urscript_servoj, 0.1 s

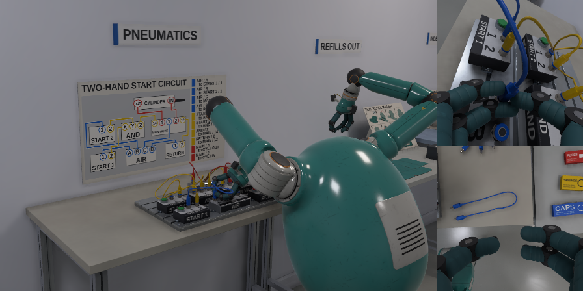R joints 89 136 -39 121 125 -86 112, 344 -418 1103, 29 0 -96, 0 -100 0, 22, tips 0 -20 130, 12 19 131, -12 18 130. L joints 143 26 -117 106 -79 103 106, 443 138 917, 24 80 -56, 93 -2 37, 0, tips 0 9 129, 12 -13 131, -12 2 128. Torso joints 393. Base. Camera -800 1150 1489, 75 -62 -24, -63 -77 2
servoj([1.5514, 2.3795, -0.6804, 2.1114, 2.1802, -1.4952, 1.9500]) # right
rq_move(211) # right
set_thumb([0.000, -0.020, 0.130]) # right
set_index([0.012, 0.019, 0.131]) # right
set_middle([-0.012, 0.018, 0.130]) # right
servoj([2.4895, 0.4555, -2.0354, 1.8584, -1.3826, 1.7963, 1.8479]) # left
rq_move(255) # left
set_thumb([0.000, 0.009, 0.129]) # left
set_index([0.012, -0.013, 0.131]) # left
set_middle([-0.012, 0.002, 0.128]) # left
set_torso([0.393])
set_base([0.000, 0.000, 0.0000])

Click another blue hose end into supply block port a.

servoj([1.5487, 2.3750, -0.6750, 2.1070, 2.1793, -1.4984, 1.9517]) # right
servoj([2.4779, 0.4513, -2.0410, 1.8570, -1.3893, 1.7809, 1.8525]) # left
set_thumb([0.000, -0.010, 0.115]) # left
set_index([0.012, 0.007, 0.120]) # left
set_middle([-0.012, 0.010, 0.121]) # left
set_base([0.000, 0.000, -0.0001])
